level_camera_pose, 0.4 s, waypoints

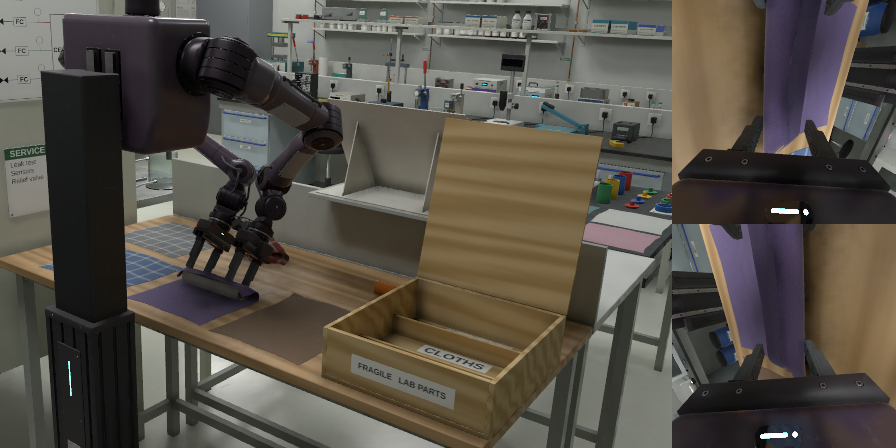R -221 650 1704, -34 80 -49, 46 60 66, 58. L -334 650 1785, -34 81 -48, -47 -59 -66, 60. Base. Camera 1544, 1 28 96, 100 -4 0
R445663676466580451546560566058 L416662696466581452453441434060 B500500500

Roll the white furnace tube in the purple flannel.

R444665675465579450545562564056 L416665695464579450454439436057
